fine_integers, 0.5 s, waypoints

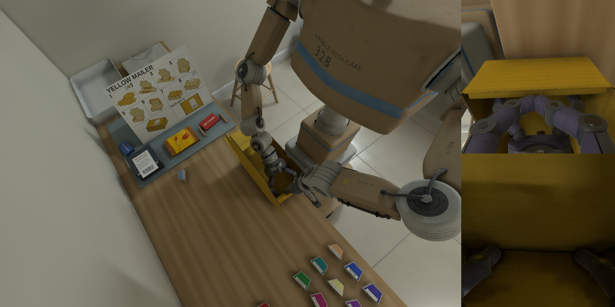R 327 98 16, 2 75 -66, -100 3 0, 80, tips 0 -49 146, 0 48 147. L 330 114 92, 0 -31 -95, 100 -4 1, 0, tips 0 3 144, 0 -7 146. Base. Camera 615 285 950, -19 -44 -88, -81 57 -11
32709,9830,1649,-16844,17481,7638,8014,0,-4867,14594,0,4807,14672,32975,11397,9176,20882,20093,-3211,0,0,253,14375,0,-702,14608,0,0,0

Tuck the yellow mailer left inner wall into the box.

32609,9784,1227,-16879,17531,7511,7815,0,-4795,14603,0,4671,14743,32750,11688,7731,20922,20203,-3210,0,0,-2019,12955,0,3239,11840,2,-7,-4
